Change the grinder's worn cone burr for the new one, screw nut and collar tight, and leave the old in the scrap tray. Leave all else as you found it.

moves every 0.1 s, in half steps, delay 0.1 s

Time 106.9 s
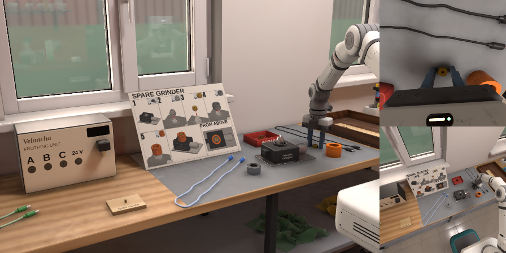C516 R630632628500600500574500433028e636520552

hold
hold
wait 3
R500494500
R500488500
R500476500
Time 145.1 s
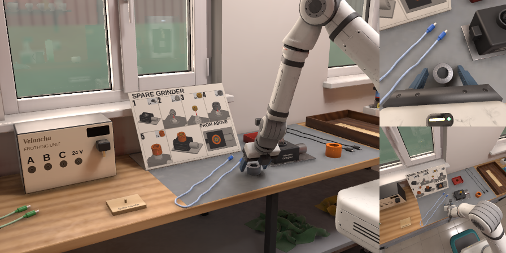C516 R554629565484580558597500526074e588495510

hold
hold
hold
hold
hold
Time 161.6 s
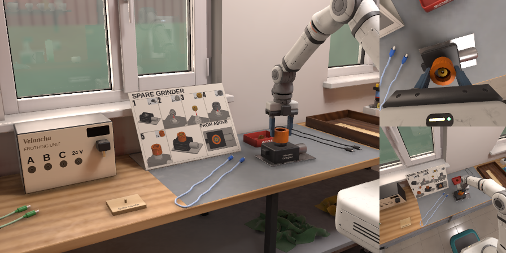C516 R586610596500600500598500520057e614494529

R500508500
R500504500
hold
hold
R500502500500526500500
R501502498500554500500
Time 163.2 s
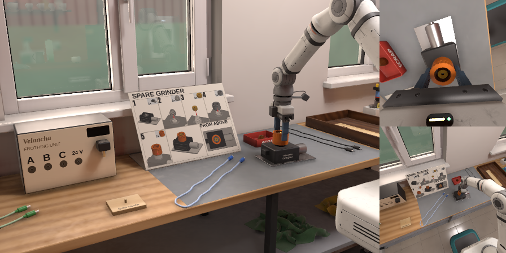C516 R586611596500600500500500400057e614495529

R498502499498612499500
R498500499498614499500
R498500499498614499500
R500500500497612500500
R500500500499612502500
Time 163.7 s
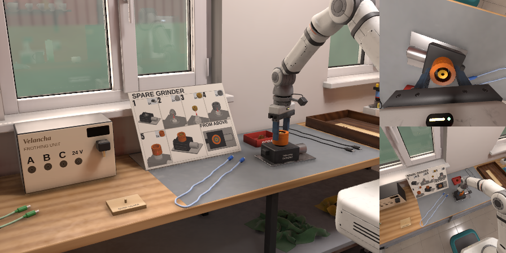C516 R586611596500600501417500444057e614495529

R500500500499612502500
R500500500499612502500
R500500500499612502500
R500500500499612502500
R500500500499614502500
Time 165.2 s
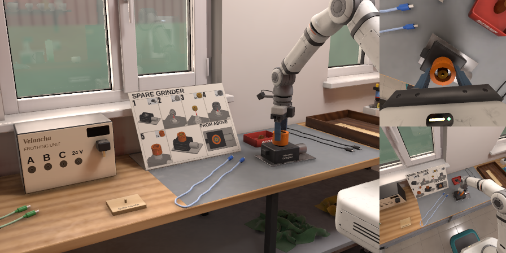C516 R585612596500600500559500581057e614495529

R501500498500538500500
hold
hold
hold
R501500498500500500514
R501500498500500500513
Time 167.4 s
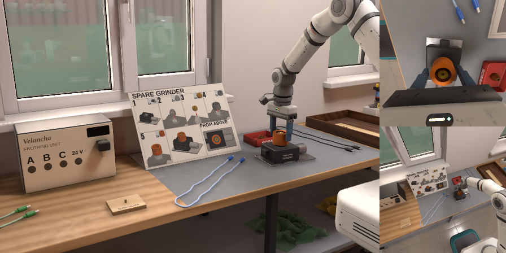C516 R586611596500600500432500573070e614495529

R498500499500386500500
R501498498500386500500
R501500498500384500500
R500500500500384500500
R500500500500386500500
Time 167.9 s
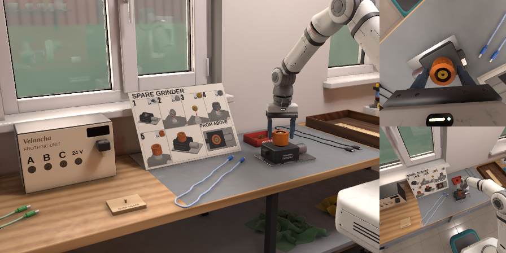C516 R585612596500600500402500482070e614495529

R500498500500386500500
R500500500500386500500
R500500500500386500500
R500500500500386500500
R500498500500386500500
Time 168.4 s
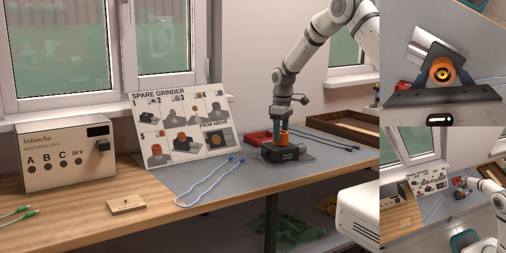C516 R585612596500600500460500408070e614495529

R500498500500386500500
R500500500500386500500
R500500500500386500500
R500500500500386503500
R500500500500384503500
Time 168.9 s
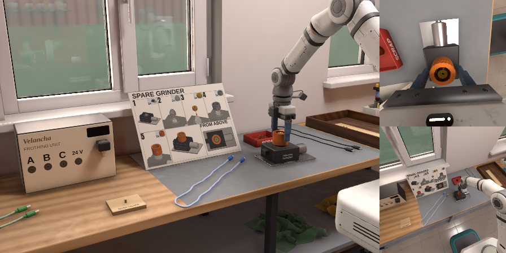C516 R585612596500600500555500416070e614495529

R501500498500384500500
R501500498501398498500
R500498500500420500500
R500498500500448500500
R500500500500474500500
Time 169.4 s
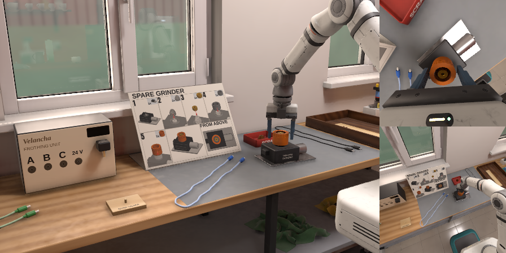C516 R585611596500600500599500486070e614495529

R500500500
hold
R500498500500502500476
hold
R500500500
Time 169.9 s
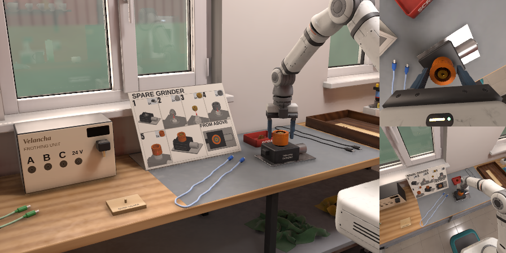C516 R586612596500600500600500492070e614495529

hold
R500500500
hold
R500500500500514500500
R500500500500538500500
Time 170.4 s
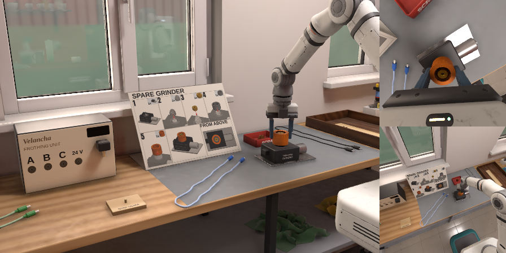C516 R586611596501600500600499492057e614495529

R500500500500570500500
R500500500500594500500
R500500500500608500500
R500500500500614500500
R500500500500614500500
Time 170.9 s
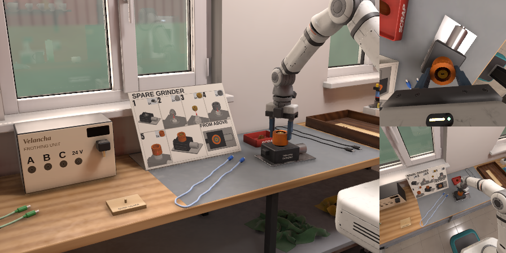C516 R585612596500600500570500429057e614495529

R500500500500614500500
R501500498500614500500
R501500498500616500500
R501500498498614499500
R501500498498614499500
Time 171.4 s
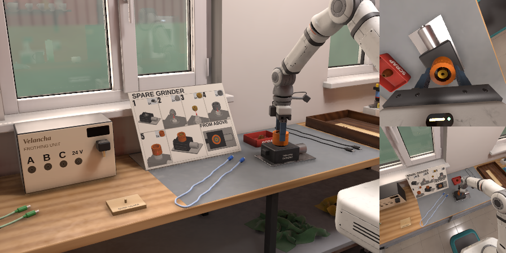C516 R585612596500600500489500401057e614495529

R501500498498614499500
R501500498498616499500
R501500498498614499500
R501500498498614499500
R500500497498614499500
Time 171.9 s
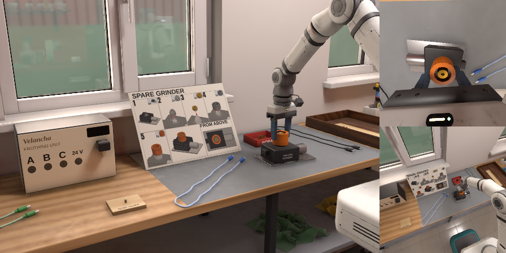C516 R585612596500600500411500455057e614495529

R500500497498616499500
R500500497498614499500
R500500497497614500500
R500500497497614500500
R500500497497616500500
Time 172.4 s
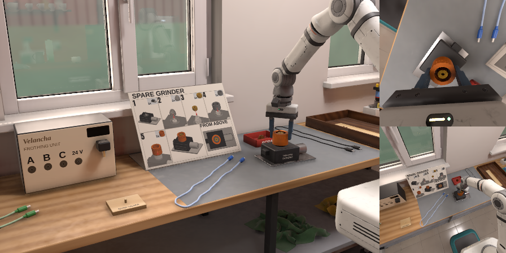C516 R586612596500600501413500550057e614495529

R500500497497614500500
R500500497497614500500
R498500499497614500500
R498500499497616500500
R498500499497616500500
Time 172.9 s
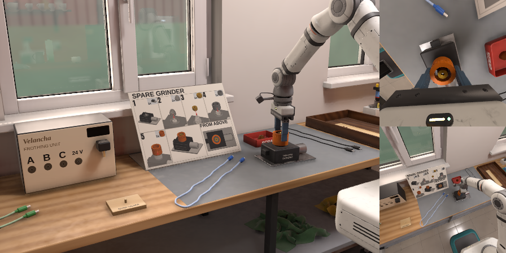C516 R586612596500600501494499600057e614495529

R498500499499614502500
R498500499499602502500
R498500499499582502500
R498500499499554502500
hold
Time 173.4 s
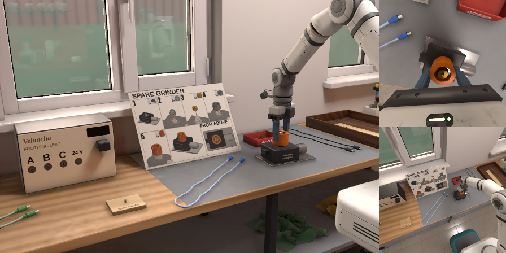C516 R586612596501600500578499563057e614495529

R498500499499506502500
hold
hold
R500500500499500502514
hold
hold
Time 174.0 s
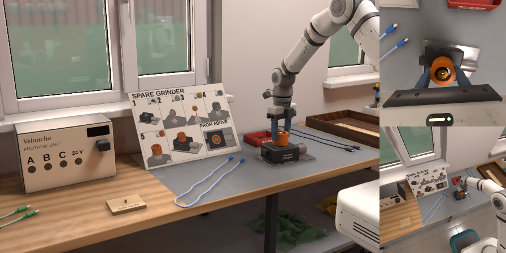C516 R586612596501600500581499558062e614495529

R500500500
hold
hold
R500500500500486500500
R500500500500460500500
R500498500500428500500
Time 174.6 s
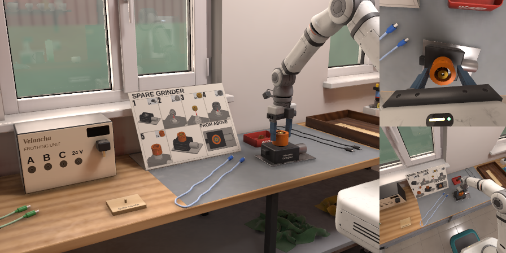C516 R586612596500600500580500560071e614495530

R500498500500402500500
R500498500502386501500
R500500500499380502500
R500500500499380502500
R500500500500382500500
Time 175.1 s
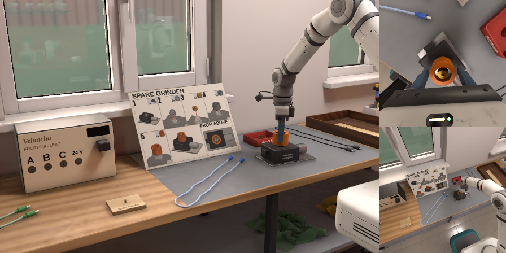C516 R586612596500600500500500600071e614495530

R500500500502382501500
R500498497500380500500
R501500498500380500500
R500500500500380500500
R500500500500382500500
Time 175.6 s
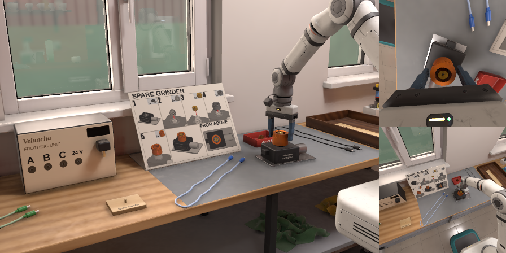C516 R585612596500600500420500560071e614495529

R500500500500382500500
R500500500500380500500
R500498500499380502500
R500498500500380500500
R500500500500382500500
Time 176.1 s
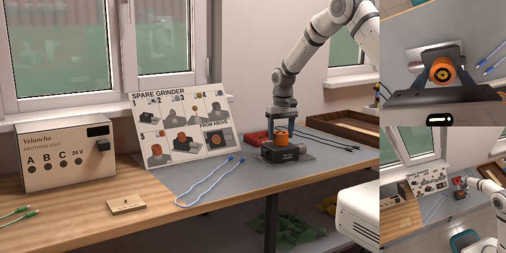C516 R585612596500600500408500462071e614495529

R500500500500380500500
R500500500500380500500
R500500500502380501500
R501498498502382501500
R501498498500382500500
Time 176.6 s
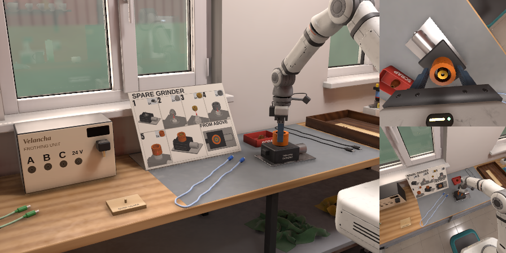C516 R585612596500600500486500401071e614495529

R500500500500382500500
R500500500500380500500
R500500500500380500500
R500498500500392500500
R500500500500416500500
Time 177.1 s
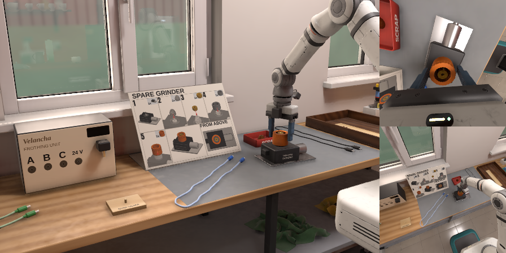C516 R586612596500600500577500437071e614495529

R500500500500446500500
R500500500500474500500
hold
hold
R501500498500500500476
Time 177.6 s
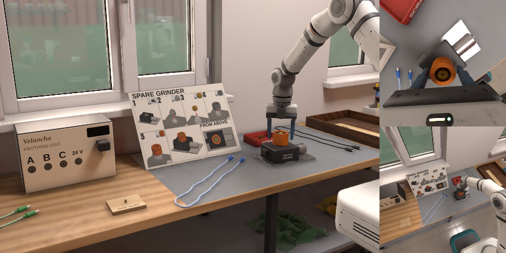C516 R585612596500600500597500475071e614495530

hold
hold
R500498500
hold
hold
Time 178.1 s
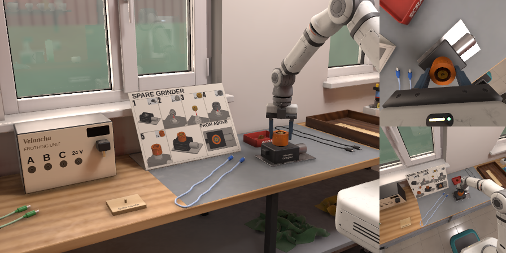C516 R585612596500600500597499475058e614495529

R500498500500516500500
R500498500500540500500
R500498500500570500500
R500498500500596500500
R500498500500610500500
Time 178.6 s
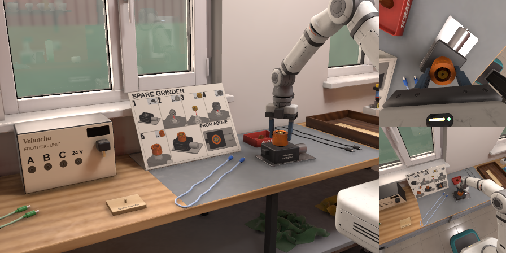C516 R585612596500600500578500437058e614495530

R500498500500616500500
R500498500500616500500
R501498498500616500500
R501498498500616500500
R501498498500616500500
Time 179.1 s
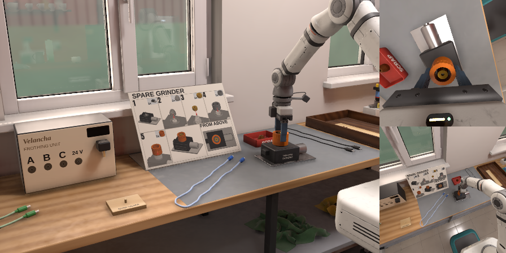C516 R585612596500600500489500401058e614495529

R501498498498616499500
R501498498498616499500
R501498498498616499500
R501498498498616499500
R501498498498616499500
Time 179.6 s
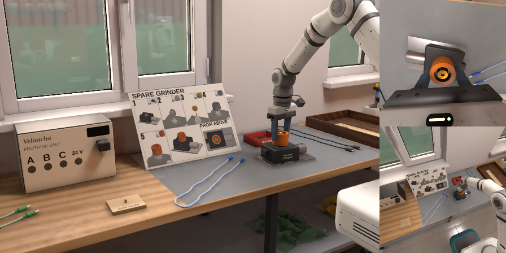C516 R585612596500600500415500447058e614495530

R500498497498616499500
R500498497498616499500
R500498497498616499500
R500498497497616500500
R500498497497616500500
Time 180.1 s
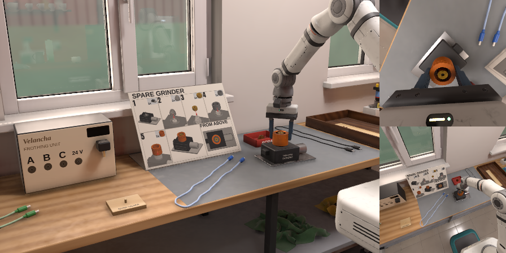C516 R586612596500600501415500552058e614495529

R500498497497610500500
R500498497497600500500
R498498499497580500500
R498498499497560500500
R498498499497542500500
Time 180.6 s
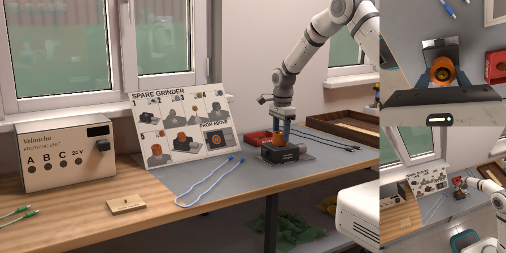C516 R586612596500600500475500597058e614495530

R498498499497532500500
R498498499499522502500
R500498500500514500500
hold
hold
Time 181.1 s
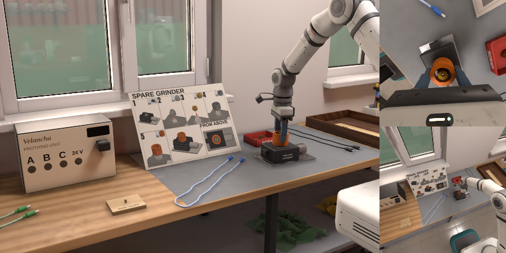C516 R585612596500600500489500599057e614495530

R503498500498516499500
R503498500498528499500
R501498498500534500500
R498498499500534500500
R498498499498526499500
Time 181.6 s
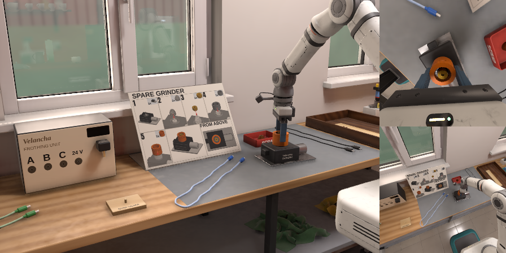C516 R586612596500600500504500600058e614495529

hold
hold
R500498500500510500520
hold
hold
hold
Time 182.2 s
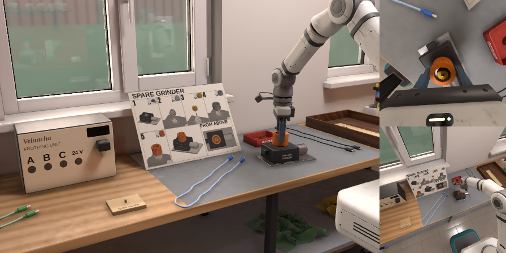C516 R585612596500600500510500600069e614495529

hold
hold
hold
hold
R500494500
R500486500
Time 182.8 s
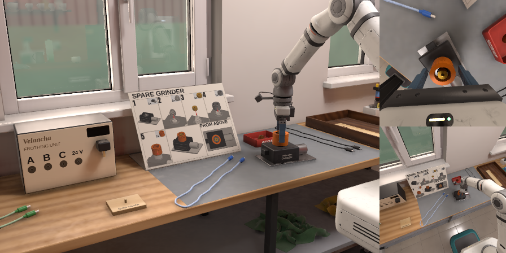C516 R585612596500600500512500599077e614495529

R501472498
R501460496500502503533
R503444492505508507500
R504434488509512512500
R506430482512518517500
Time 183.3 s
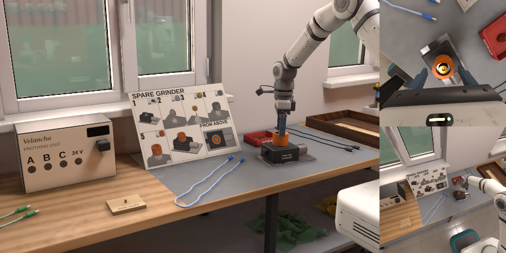C516 R586604595498600501514499599077e616491526

R507430475515524522500
R509432469516528528500
R511436463518530532500
R515448458516532535500
R517460452514532537500
